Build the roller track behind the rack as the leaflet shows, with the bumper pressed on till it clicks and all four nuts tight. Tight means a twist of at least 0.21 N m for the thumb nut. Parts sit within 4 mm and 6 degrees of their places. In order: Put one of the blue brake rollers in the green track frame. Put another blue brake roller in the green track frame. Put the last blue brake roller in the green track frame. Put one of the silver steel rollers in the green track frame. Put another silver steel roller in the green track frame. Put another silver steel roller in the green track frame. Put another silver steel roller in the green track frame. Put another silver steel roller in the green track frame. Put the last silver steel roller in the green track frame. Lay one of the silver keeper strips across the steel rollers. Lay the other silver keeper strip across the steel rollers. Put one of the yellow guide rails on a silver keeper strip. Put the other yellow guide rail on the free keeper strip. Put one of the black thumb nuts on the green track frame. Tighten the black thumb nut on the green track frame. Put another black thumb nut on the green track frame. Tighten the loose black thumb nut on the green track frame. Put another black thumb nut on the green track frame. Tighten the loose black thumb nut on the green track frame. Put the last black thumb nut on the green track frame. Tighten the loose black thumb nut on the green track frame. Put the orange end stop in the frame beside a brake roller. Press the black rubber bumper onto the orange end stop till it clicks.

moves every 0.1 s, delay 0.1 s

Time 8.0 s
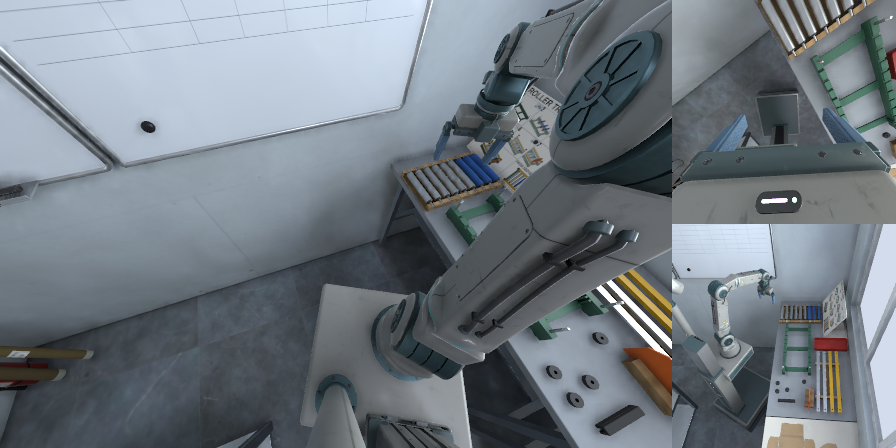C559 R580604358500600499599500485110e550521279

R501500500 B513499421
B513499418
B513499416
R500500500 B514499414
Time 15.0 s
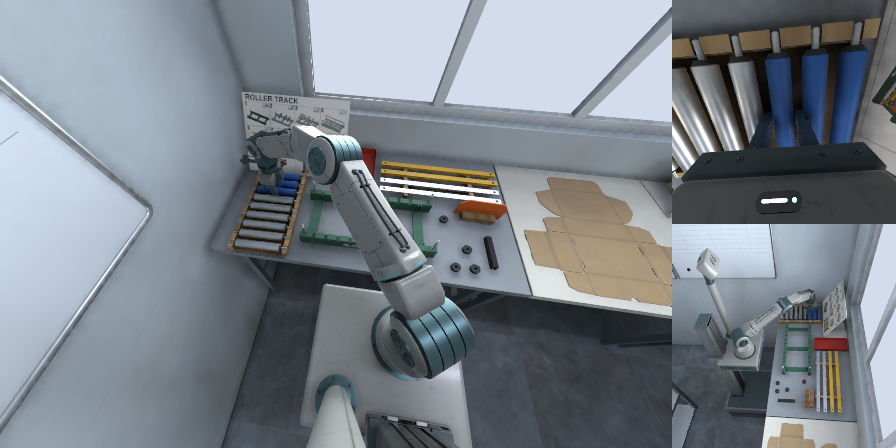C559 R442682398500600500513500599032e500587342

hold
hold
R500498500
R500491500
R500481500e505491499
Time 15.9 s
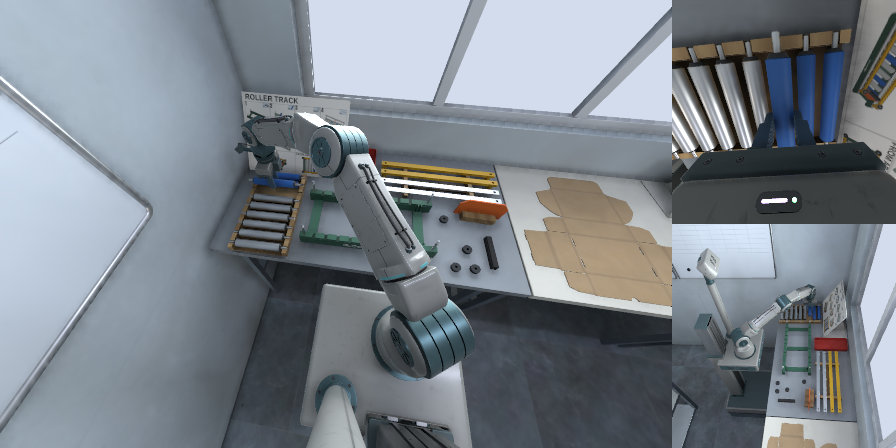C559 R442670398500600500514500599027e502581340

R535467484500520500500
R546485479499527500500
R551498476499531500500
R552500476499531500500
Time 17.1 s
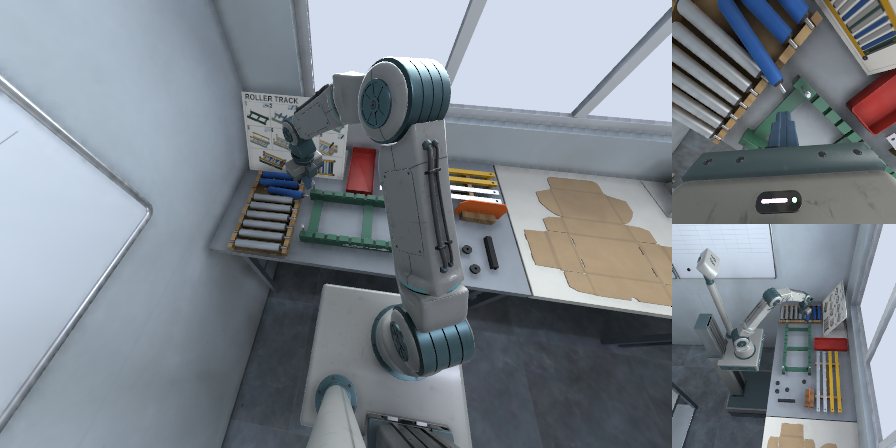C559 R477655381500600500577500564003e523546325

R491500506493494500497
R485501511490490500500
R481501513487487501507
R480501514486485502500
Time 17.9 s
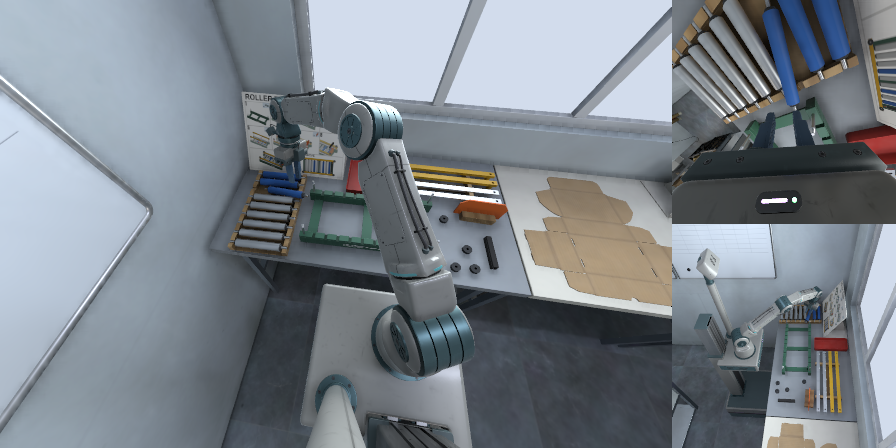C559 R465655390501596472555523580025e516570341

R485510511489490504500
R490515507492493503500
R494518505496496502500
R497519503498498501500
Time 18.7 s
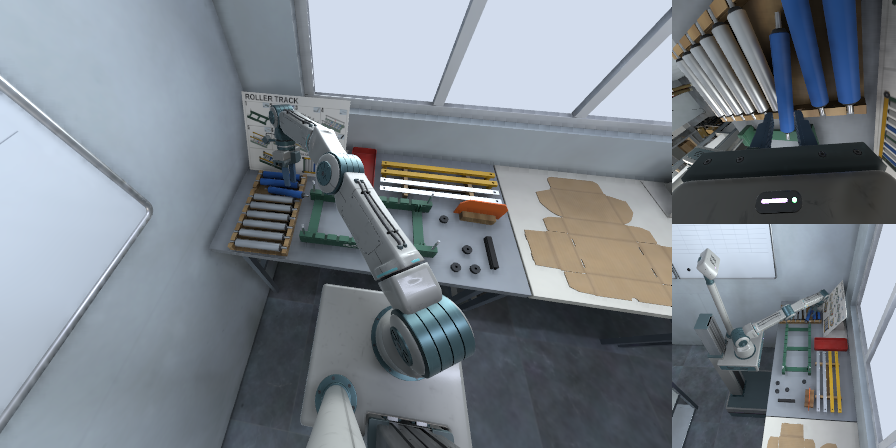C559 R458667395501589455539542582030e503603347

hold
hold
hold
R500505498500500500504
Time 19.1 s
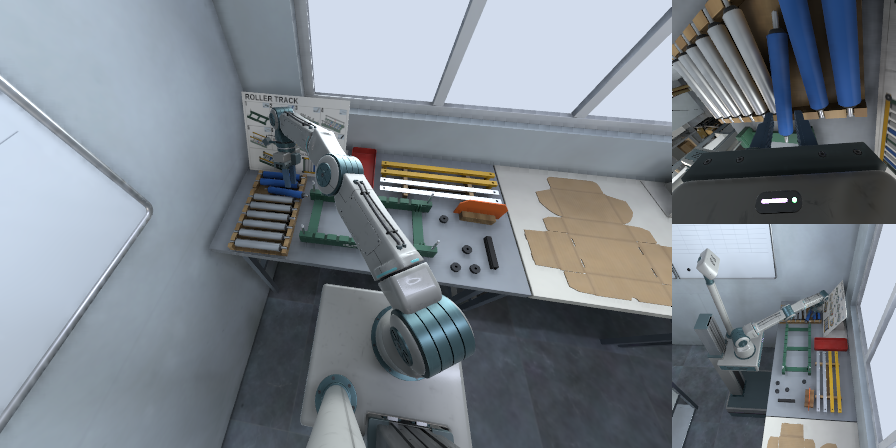C559 R458669395501589455539541582030e503605347

R500510495500500500505
R500512494
R500511494
R500511494
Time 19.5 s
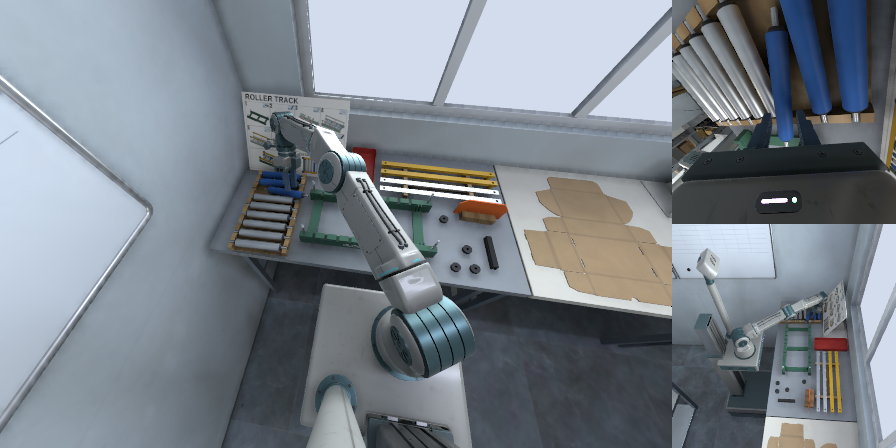C559 R458673393501589455539541582035e504603348

R501510494
R500509495
R500507497
R500504498
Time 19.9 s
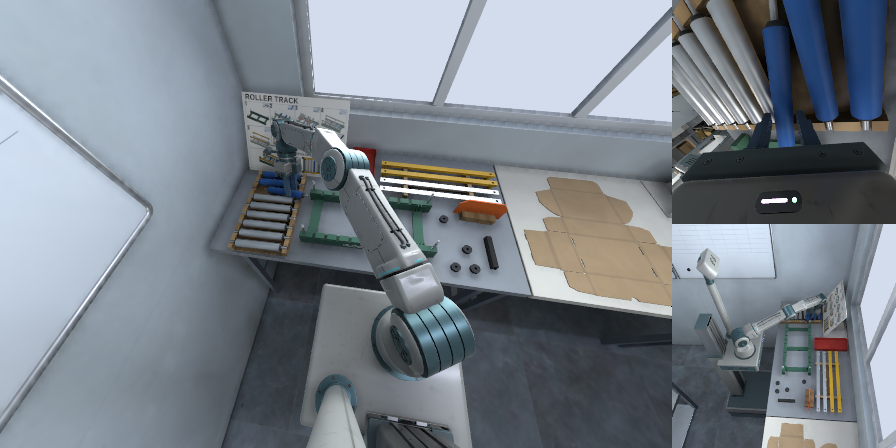C559 R458677391501589455539541582035e506601348

R501502499500500500465
hold
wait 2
R500498500
R500491500
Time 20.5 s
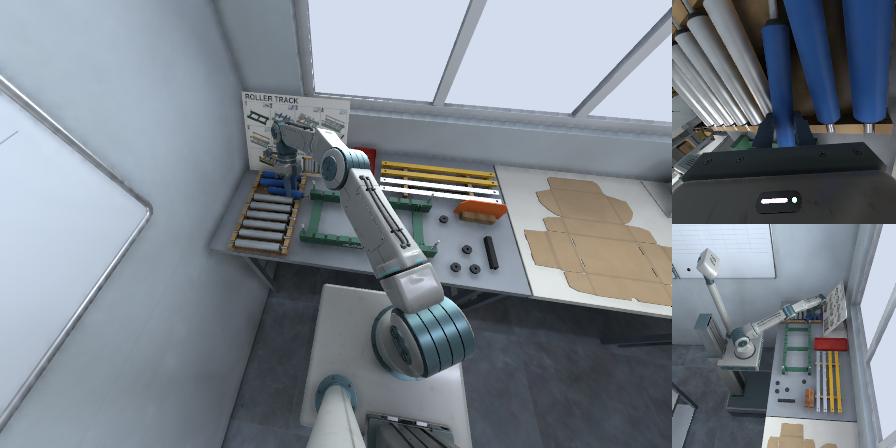C559 R458678391501589455539541582027e506601348

R500482500501500500500
R500472501506500500500
R500464503513500500500
R503453503521502500500
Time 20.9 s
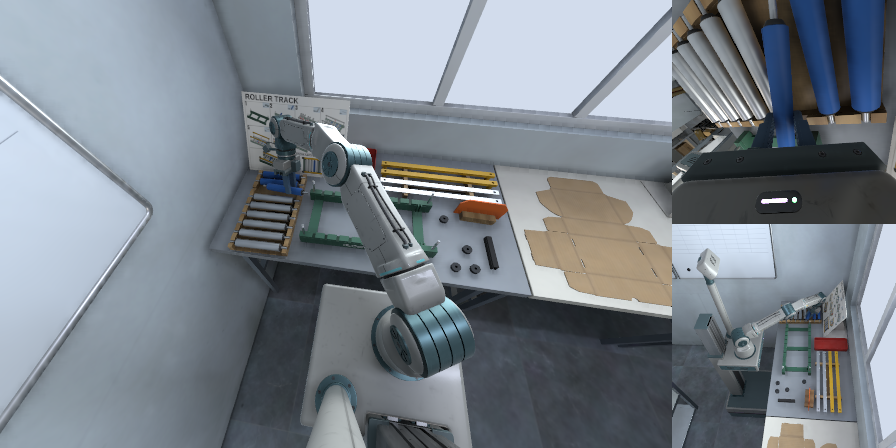C559 R458671391501591458539539584027e507594347

R509448501526505500500
R524457490522515498500
R540474478514525497500
R549490470507531498500
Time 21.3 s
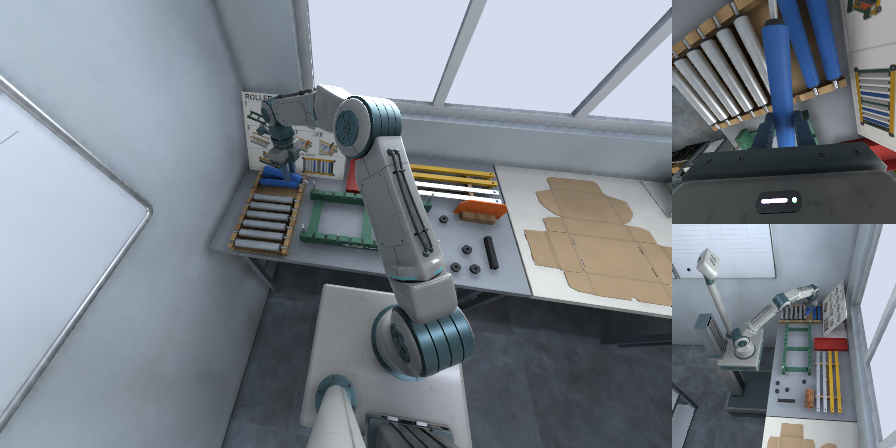C559 R462653391501599488548510587027e516562336

R552497467503532498500
R552500466501533499500
R552500466501533499500
R552499466501533499500
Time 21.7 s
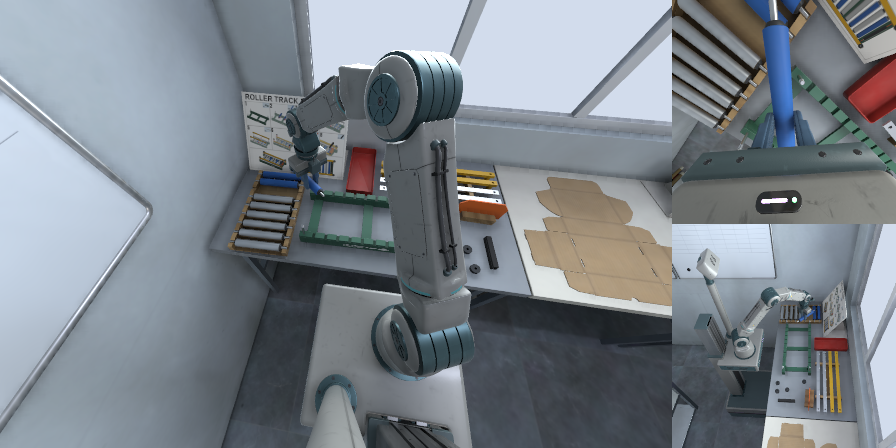C559 R483651377500600496583502556027e526542321

R551500467501533499500
R549505469501532499500
R546512471501529499500
R536522478501522500500
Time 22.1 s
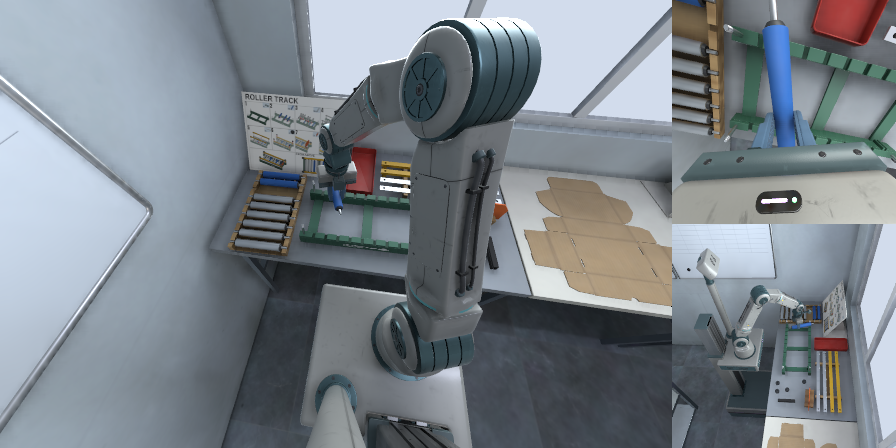C559 R502651365500600498598500517027e532532307

R524531485501515500500
R514536492500509499500
R506534497500504499500
R502526499
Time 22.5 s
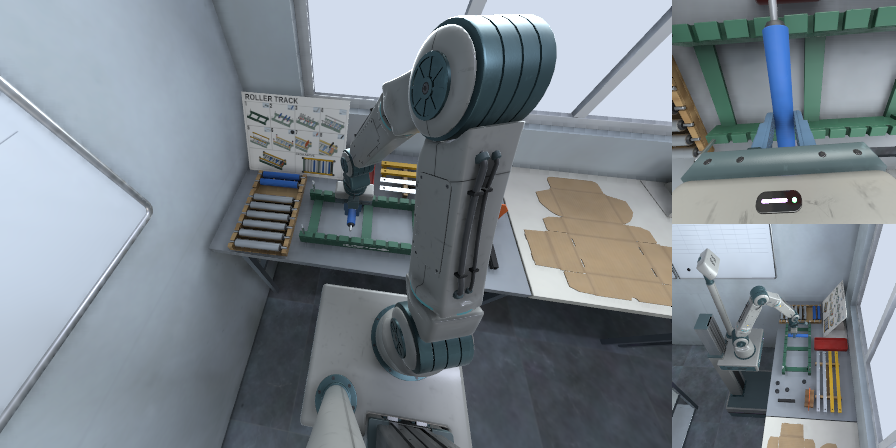C559 R515663356500600499599500487027e533532309

R500517500
R500508500
hold
hold
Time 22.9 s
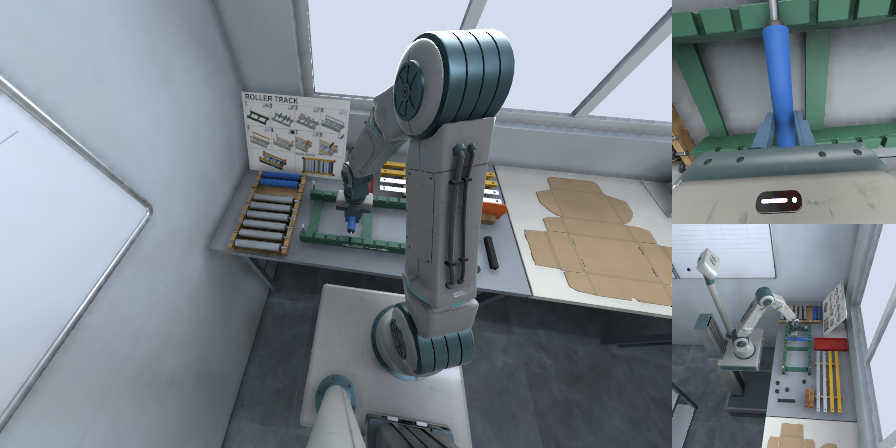C559 R516671356501600499599499486027e531536315

R500505498
R500511497
R500514497
R500512500
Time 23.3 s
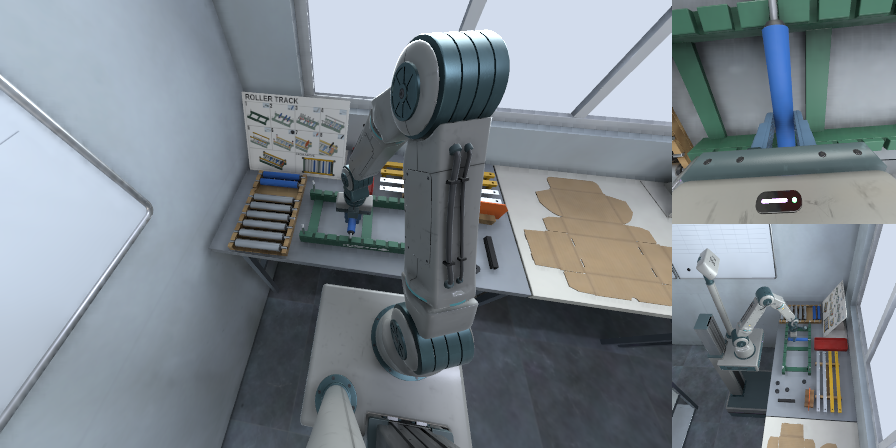C559 R516673356501600501599499486027e530537316

R500506499
hold
R500503499
hold
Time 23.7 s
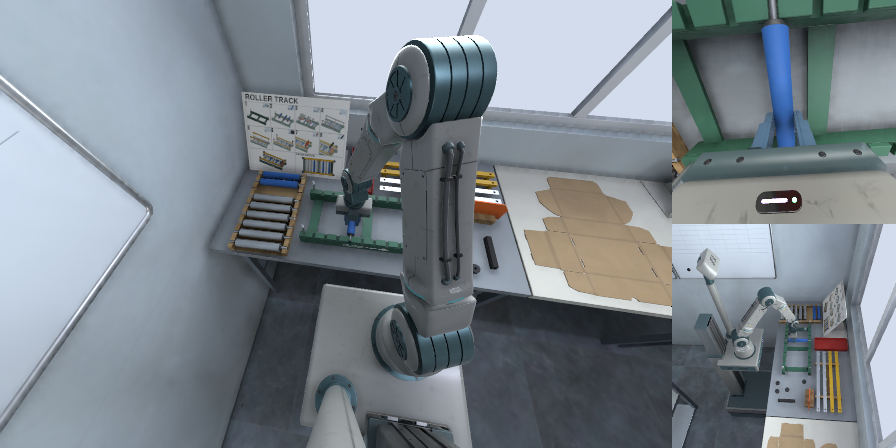C559 R516676355501600500599499486027e529539318

R500499500500500500500
hold
hold
hold
R500500500500500500515
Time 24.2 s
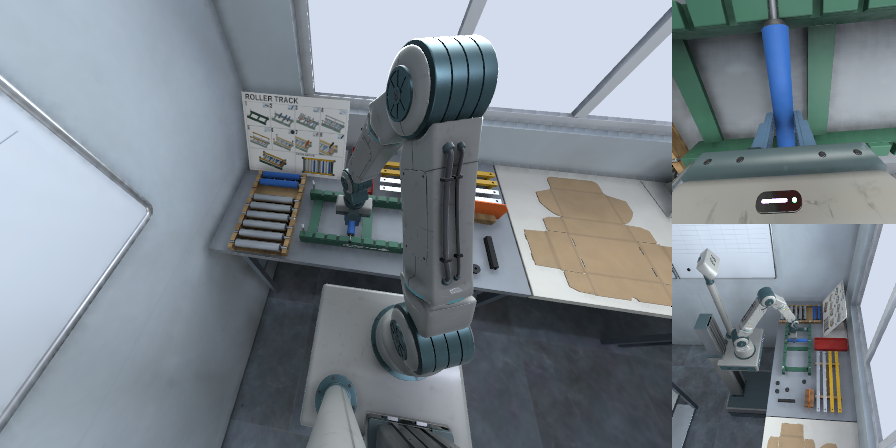C559 R516676355501600500599499486027e530538317

R500500500500500500505
hold
hold
hold
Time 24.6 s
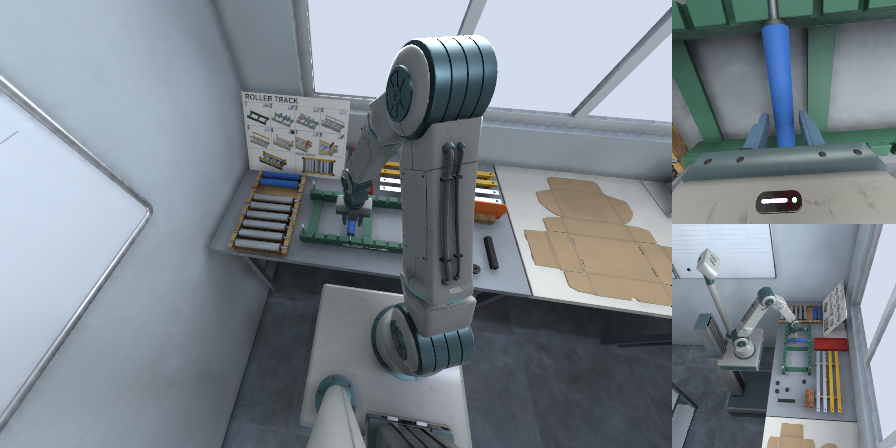C559 R516676355501600500599499486042e530539317

hold
hold
R500494500499500500500
R500485499
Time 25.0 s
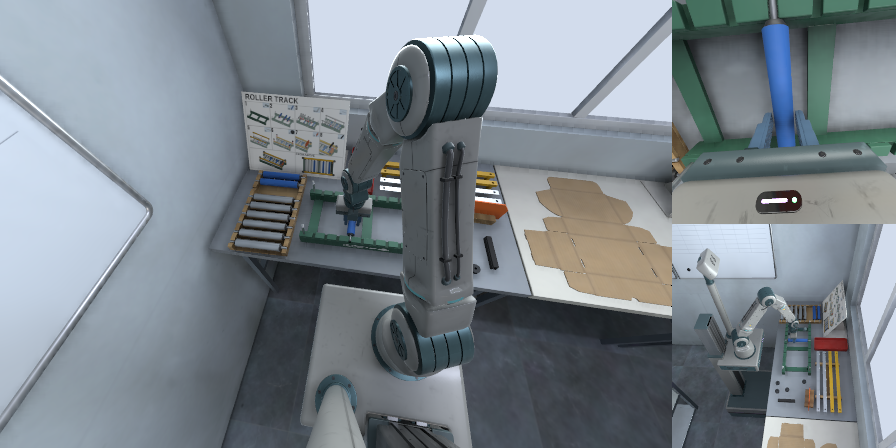C559 R516676355501600500599499486032e530539317

R500468499
R498454500500499500500
R484456511500490500500
R467469524500479500500
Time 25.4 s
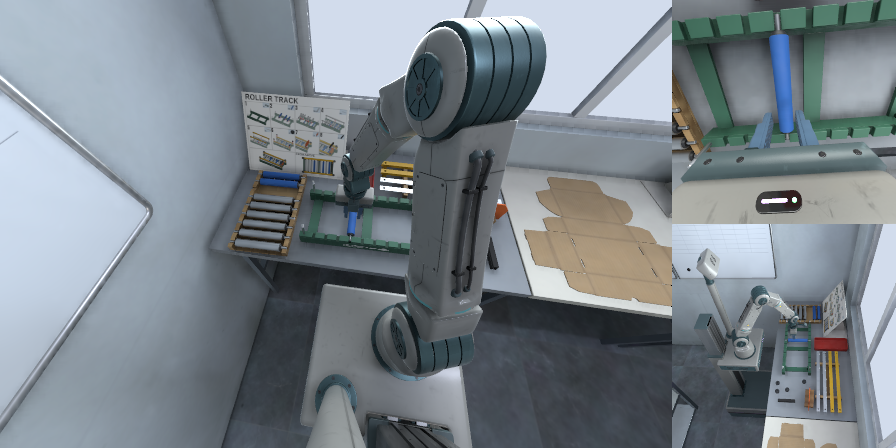C559 R515661356501600500599499488032e532532309

R453485534499471500500
R447495537499468500500
R446500538500467500500
R445501538501466500500
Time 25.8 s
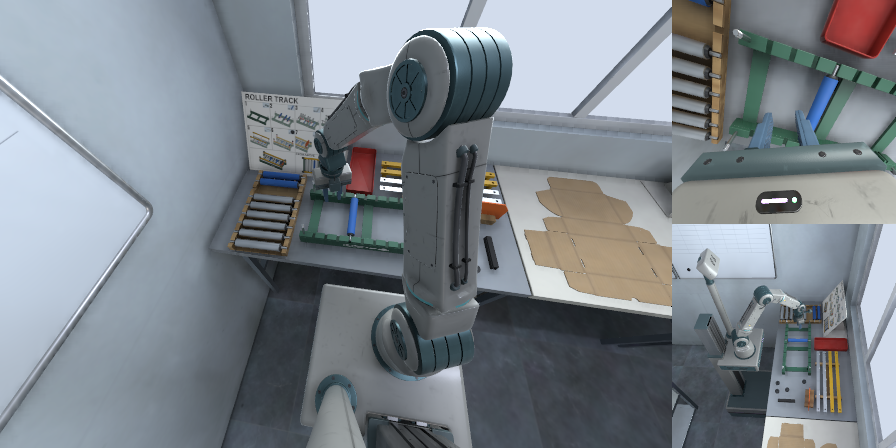C559 R495655370501600499596500529032e529535313

R445500538500466500500
R446500538500466500500
R447500539501467501500
R446500538501467501500
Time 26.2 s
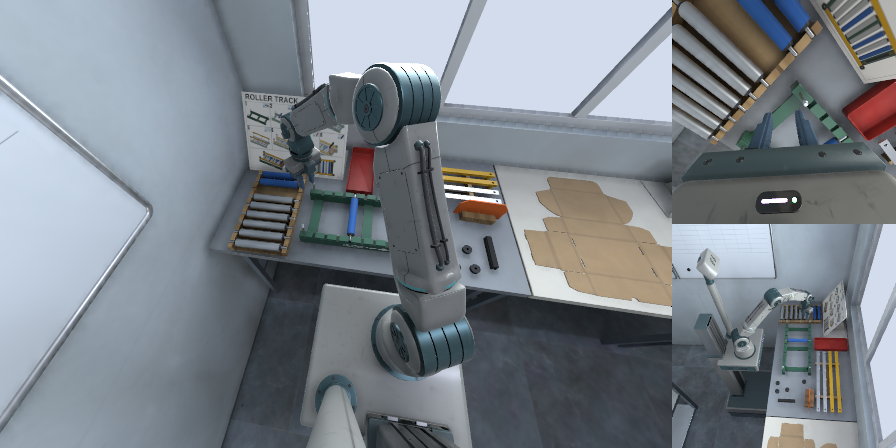C559 R473655386501600499570500571032e521549327

R447501538501467500500
R448503536500468500500
R457511531500474500500
R467519524501480500500
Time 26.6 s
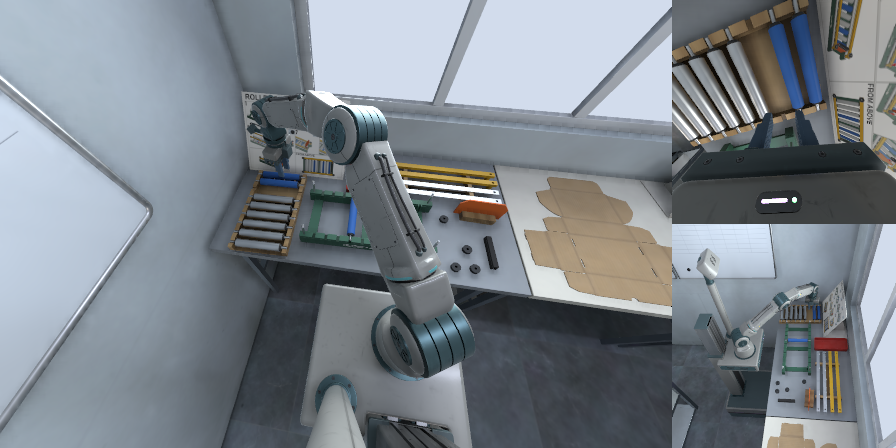C559 R452656402501600499531501595032e509569338

R478527516501486501500
R487531509501492501500
R495527505
R499519502501499500500
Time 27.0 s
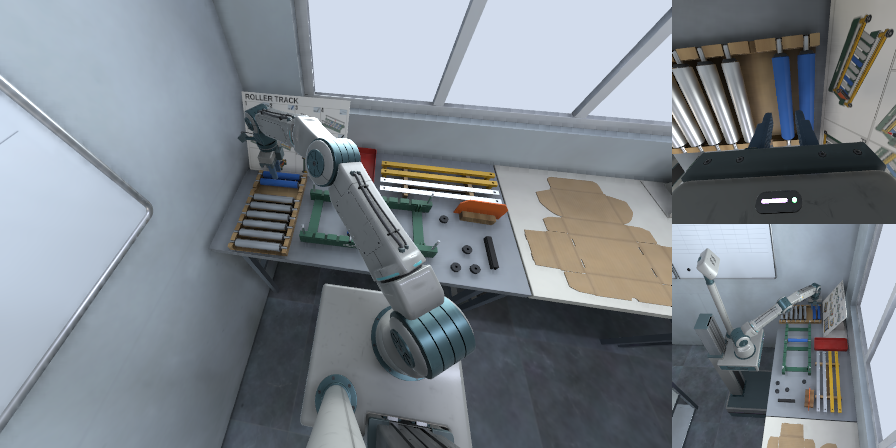C559 R443668407501600499514501599032e499589342

R500509501
hold
R500500500
hold
hold
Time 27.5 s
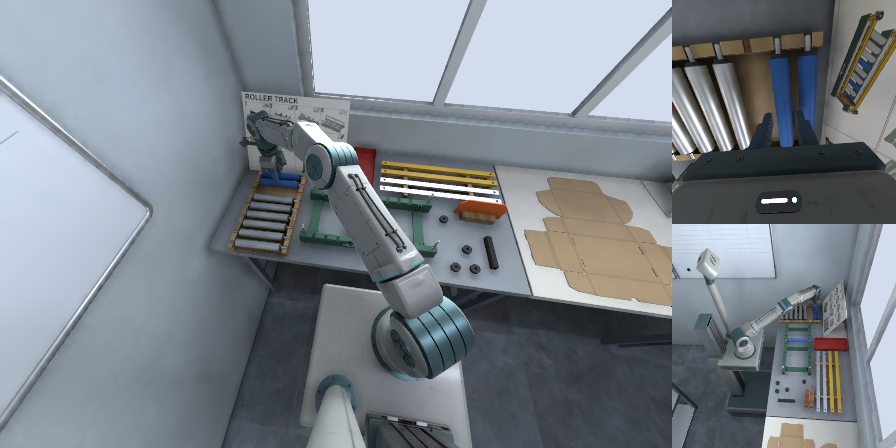C559 R443671408501600500513500599032e498592343

R500506500
R500513499
R500519499
R500519500
R500517500
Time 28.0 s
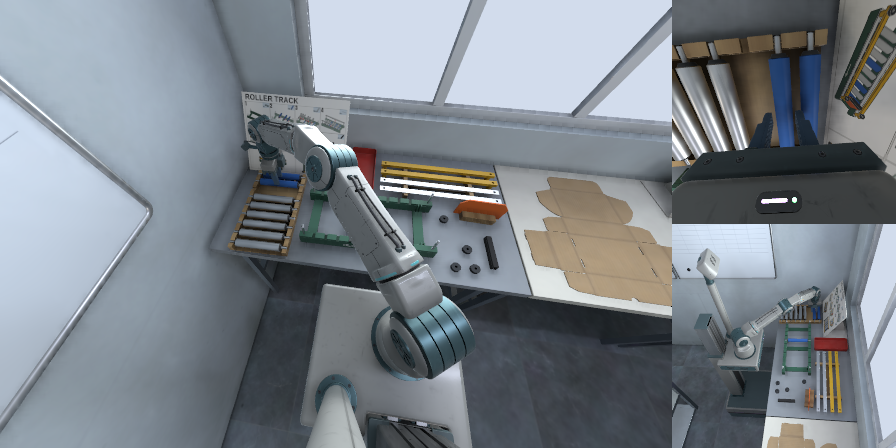C559 R443676408501600500513500599032e498594343

R500514500
R500508500
R500503500500501501468
R500500500
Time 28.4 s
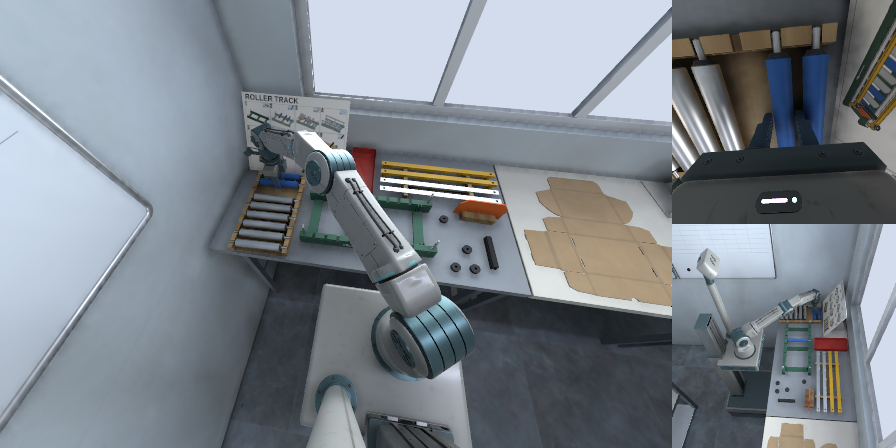C559 R443682408501600500513500599032e497598343

R500500500500500500500
hold
R500499500
R500492500
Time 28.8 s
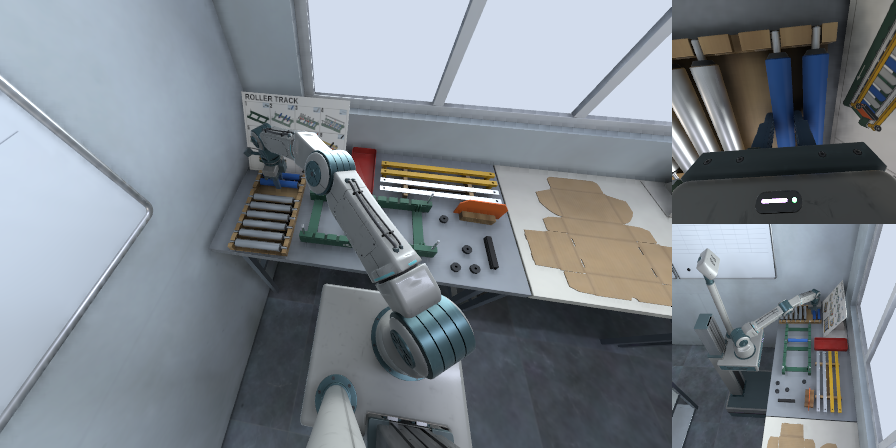C559 R443682408501600500513500599027e497598343

R500481500
R501464500
R502451499
R513447494500505500500
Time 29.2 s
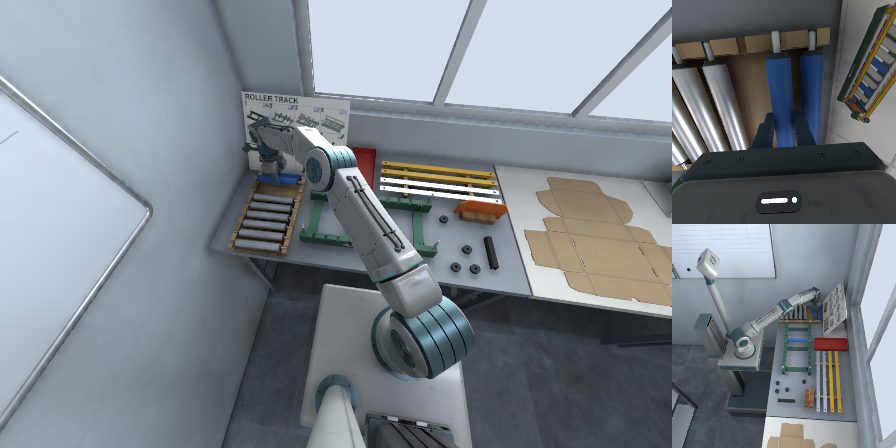C559 R443675408500600500514500599027e498593343

R527452487500512500500
R544467480499519500500
R555485474499523500500e545442487
R561498472499526500500
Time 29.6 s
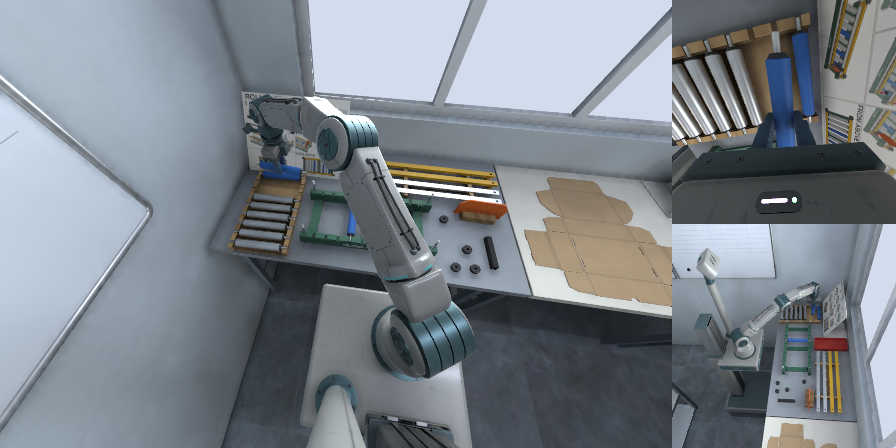C559 R453656403500600500529500596027e508572339

R562500471499526500500
R561499471499526500500
R561499472500526500500
R562499472500526500500
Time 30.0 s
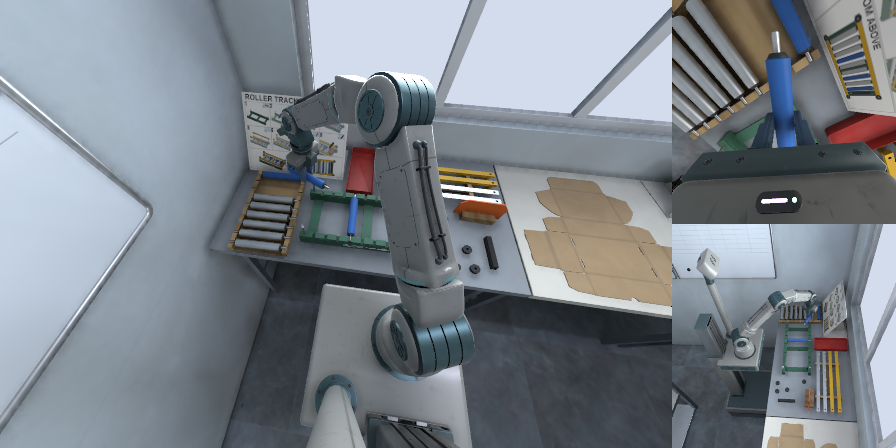C559 R478656391500600500562500579027e524552331

R562499472499526500500
R561500472499526499500
R561500472499526499500
R561499472500526500500
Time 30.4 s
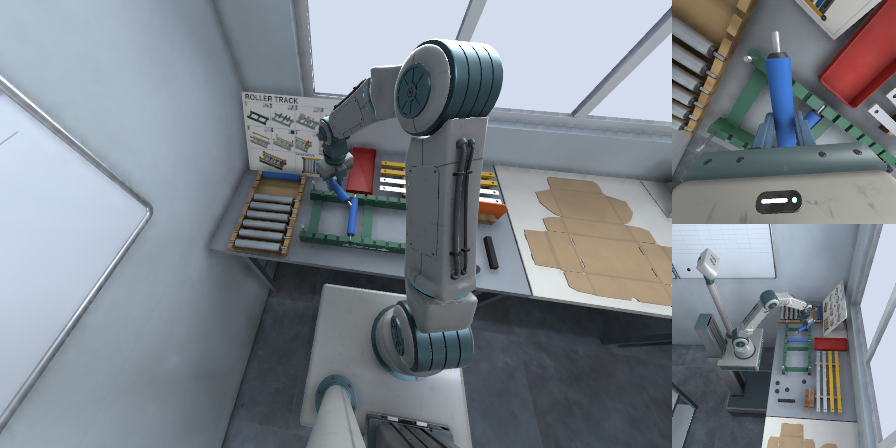C559 R503656379500600500586500550027e535540319

R561499472500526500500
R561500472499526500500
R559502473499525500500
R552510477500522500500
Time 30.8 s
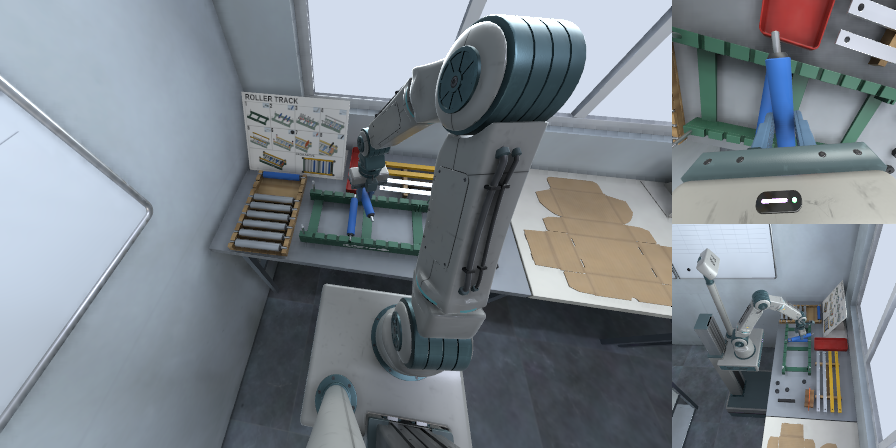C559 R529656367500600500599500514027e543532309

R541519481500518499500
R527528488499512499500
R515532494500506499500
R507528497500502500500
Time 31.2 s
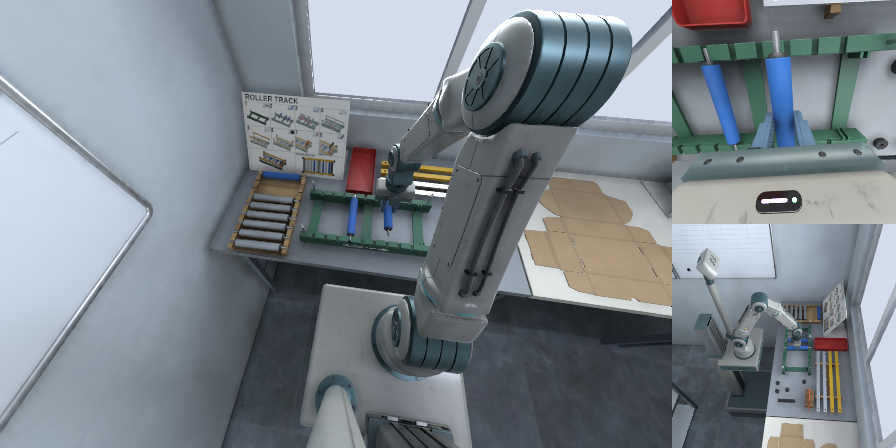C559 R546663359500600499599500488027e548532308

R502519499
R500509499
hold
hold
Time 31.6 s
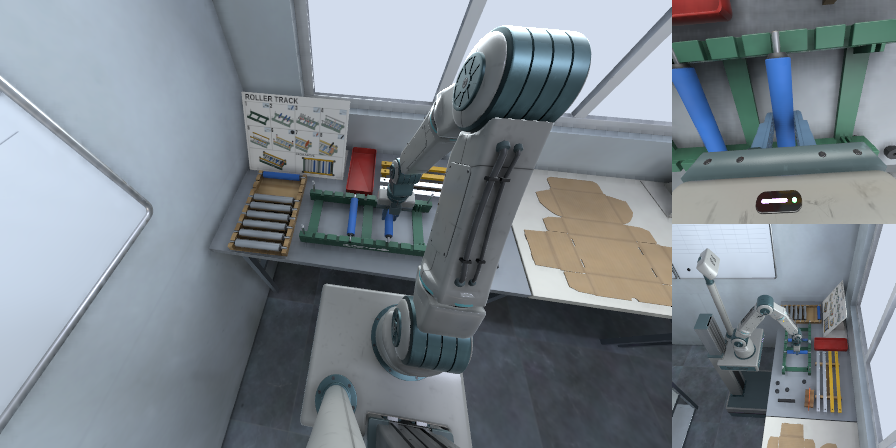C559 R548672358500600499599500486027e549536315

hold
R499505500
R498510499
R498512499
